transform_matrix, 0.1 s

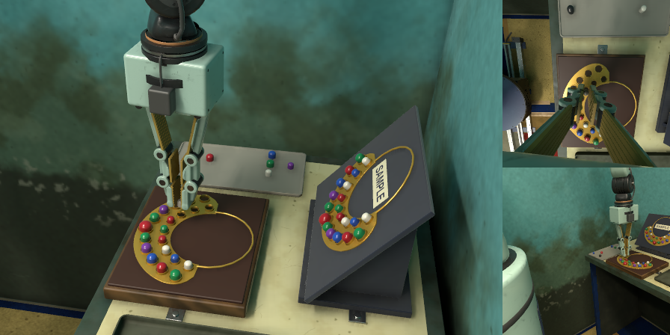R 722 283 74, 0 0 -100, 99 -13 0, 10. Camera 933 -467 639, -11 83 -55, 99 15 3
matrix: 0.127 0.992 0.002 0.722 0.992 -0.127 0.001 0.283 0.001 0.002 -1.000 0.074; gripper: 0.010

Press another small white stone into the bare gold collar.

matrix: 0.128 0.992 0.002 0.722 0.992 -0.128 0.000 0.283 0.000 0.002 -1.000 0.072; gripper: 0.000
